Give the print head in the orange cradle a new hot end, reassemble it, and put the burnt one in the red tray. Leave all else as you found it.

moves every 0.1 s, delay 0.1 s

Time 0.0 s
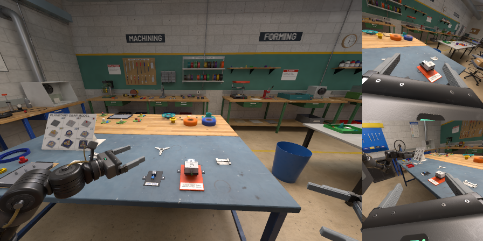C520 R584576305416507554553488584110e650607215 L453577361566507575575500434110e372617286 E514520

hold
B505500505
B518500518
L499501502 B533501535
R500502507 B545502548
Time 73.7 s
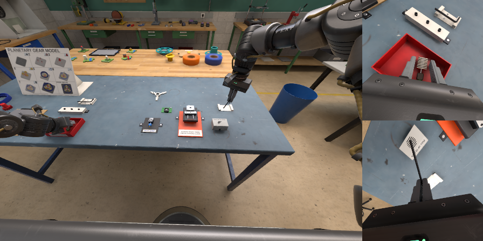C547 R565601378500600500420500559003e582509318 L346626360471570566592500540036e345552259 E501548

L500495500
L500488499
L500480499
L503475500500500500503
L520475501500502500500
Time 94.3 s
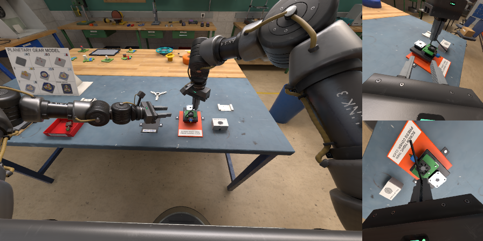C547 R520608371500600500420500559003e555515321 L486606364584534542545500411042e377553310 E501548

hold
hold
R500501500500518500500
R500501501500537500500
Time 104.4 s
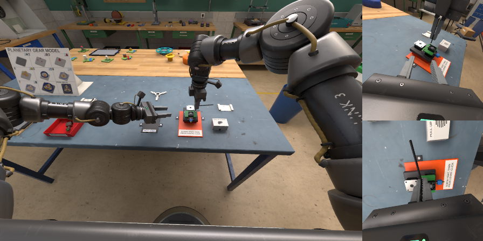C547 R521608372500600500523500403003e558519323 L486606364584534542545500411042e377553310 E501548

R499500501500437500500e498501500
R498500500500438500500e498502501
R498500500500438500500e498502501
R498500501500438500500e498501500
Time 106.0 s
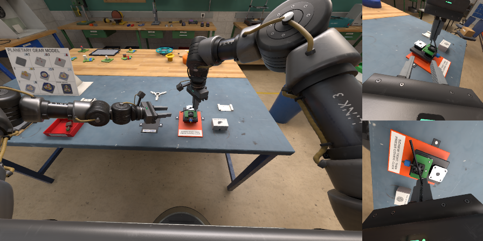C547 R520608372501600500441501580003e555517322 L486606364584534542545500411042e377553310 E501548

R500502500500483501500
R500504500500494500500
R501504500
hold
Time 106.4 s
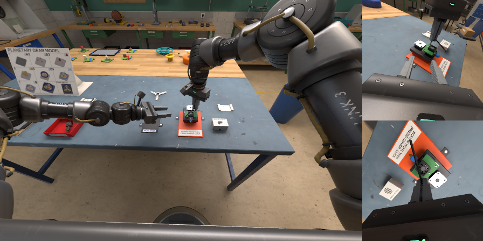C547 R520609371500600500419500559003e555515321 L486606364584534542545500411042e377553310 E501548

hold
R500501500500518500500
R500501501500538500500
R499501501500552500500
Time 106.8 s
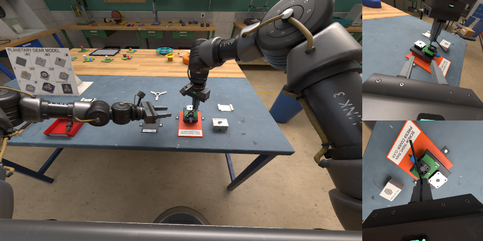C547 R520609372500600500424500566003e555516321 L486606364584534542545500411042e377553310 E501548

R500501502500558500500
R500501502500561500500
R501501502500563500500
R501501502501562500500
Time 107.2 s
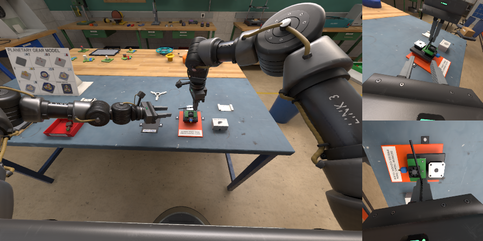C547 R519609372500600499493501600003e556521324 L486606364584534542545500411042e377553310 E501548

R502501501501562500500
R502501501500563500500e503509503
R502501501500563500500e501503501
R502501501500562500500e500499500
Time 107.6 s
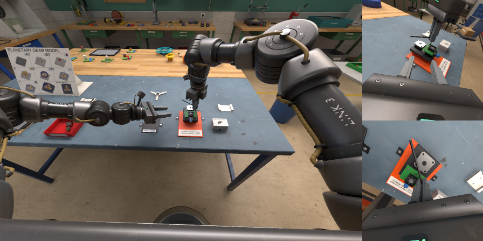C547 R520610373500600500572500569003e558526325 L486606364584534542545500411042e377553310 E501548

R502501500500562500500e501499500
R503501500500562500500e501499500
R503501499500562499500e501500500
R502501499500561499500e501500500
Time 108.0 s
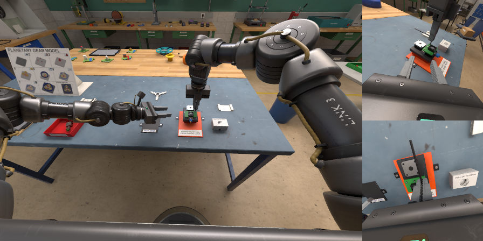C547 R520610373500600500599500487003e559526325 L486606364584534542545500411042e377553310 E501548

R502501499500562500500e500501501
R502501498500562500500e502500500
R502501498500562500500e502499500
R501501498499561500500e501499500
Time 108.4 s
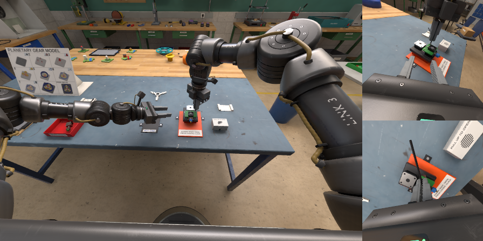C547 R521610373500600500554500416003e559526326 L486606364584534542545500411042e377553311 E501548

R501501498499562500500e501501500
R500501498500562500500e501500500
R500501498500562500500e501499500
R500501498500561500500e501499500
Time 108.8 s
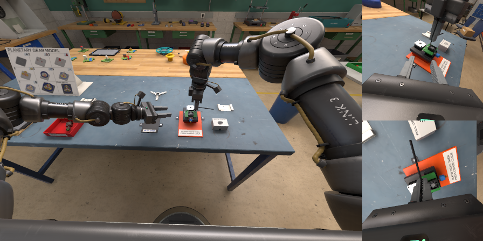C547 R521609372500600500469500405003e560525325 L486606364584534542545500411042e377553310 E501548

R499501499499559500500e499501500
R499501499499547500500e498500500
R500500499500533500500
R500497500500517500500
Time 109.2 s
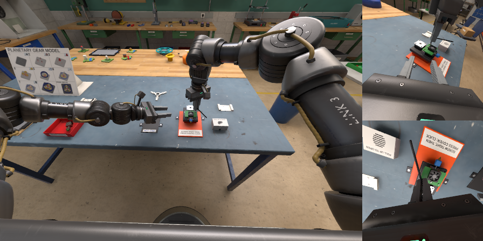C547 R521610371500600500411500455003e560525325 L486606364584534542545500411042e377553310 E501548

R500494500500503500500
R501494500500486500500
R501496500500470500500
R501499500500454500500
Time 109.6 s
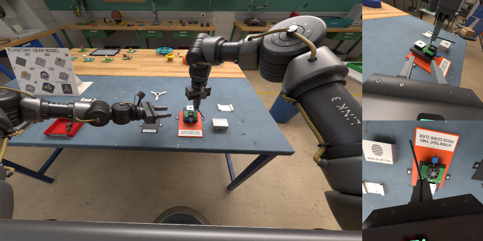C547 R521608371500600500408500462003e560524325 L486607364584534542545500411042e377553310 E501548

R501500501500443500500
R501500502500439500500
R501500502500438500500
R500500501500438500500e498495497
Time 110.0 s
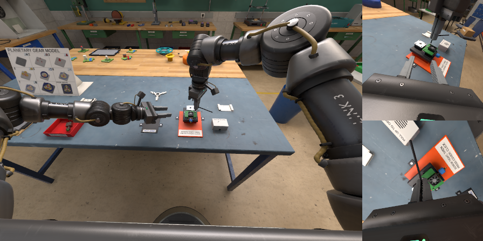C547 R521608372500600499458500409003e558521324 L486607364584534542545500411042e377553310 E501548

R500500501500438500500e499499499
R500500502500438500500e499501500
R500500502500437500500e498500500
R499500501500438500500e498501500
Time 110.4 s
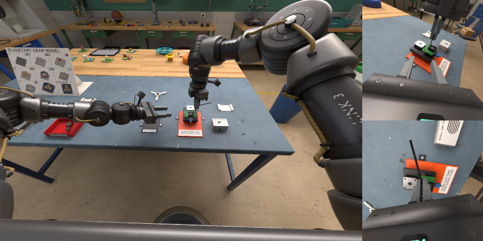C547 R521608372500600500544500410003e557519323 L486606364584534542545500411042e377553310 E501548

R498500501500438500500e498501500
R498500500500438500500e498501500
R498500500500437500500e498500500
R498500500500437501500e499500500
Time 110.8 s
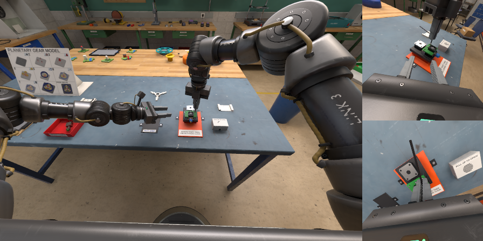C547 R521608373500600500597500476003e556520323 L486606364584534542545500411042e377553310 E501548

R498500500500437501500e500500500
R499500499500438500500e500501500
R499500498500437500500e499499500
R499500498500437500500e499497499
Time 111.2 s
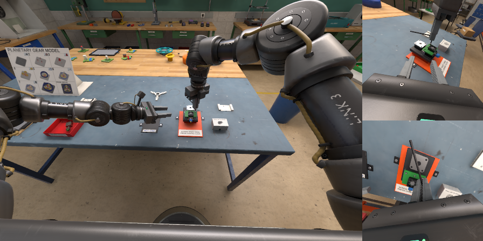C547 R520608373500600500579500561003e556519323 L486606364584534542545500411042e377553310 E501548

R499500498500437500500e500498499
R500500498500438500500e501499500
R501500498500438500500e502499500
R501500498500437500500e502499500
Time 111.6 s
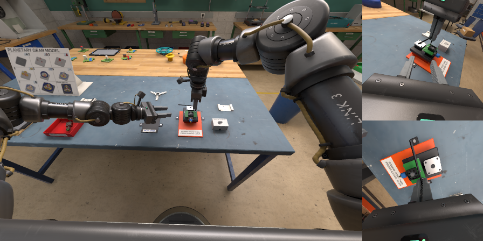C547 R520608372500600500503500600003e556519323 L486606364584534542545500411042e377553310 E501548

R501500498500440500500
R501499499500453500500
R500500499500468500500
R500503499499483500500
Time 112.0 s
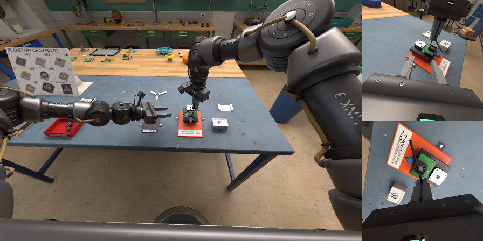C547 R520608371500600500429500571003e556517322 L486606364584534542545500411042e377553310 E501548

R500504500
R500503500
hold
hold
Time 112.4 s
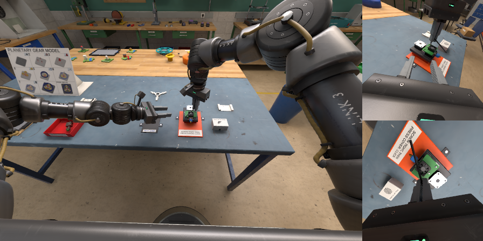C547 R520610371500600499419501559003e555517322 L486606364584534542545500411042e377553310 E501548

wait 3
R501500499
hold
R501500499500500500500
hold
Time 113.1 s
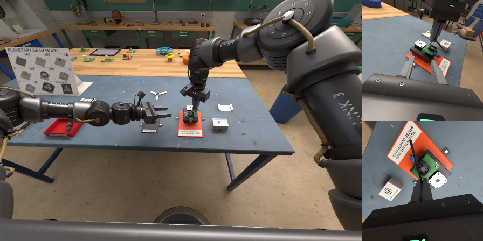C547 R520610371500600500419500559003e556517322 L486606364584534542545500411042e377553310 E501548

hold
R500501500500518500500
R500501500500538500500
R500501501500552500500
